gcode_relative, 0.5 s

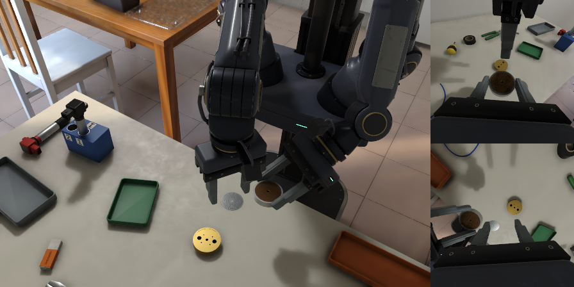R 577 47 147, 0 0 -100, 80 -60 0, 54. L 511 104 113, 63 -52 -57, -64 -77 0, 57. Camera 968 245 694, -62 -36 -70, -51 86 0

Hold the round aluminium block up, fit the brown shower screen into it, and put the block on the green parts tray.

T1 G91 G1 X-14.4 Y-73.2 Z38.9 A0.1 B-6.9 C0.0 S63.5
T2 G91 G1 X22.3 Y-56.2 Z-6.8 A-0.1 B0.1 C-1.1 S47.4
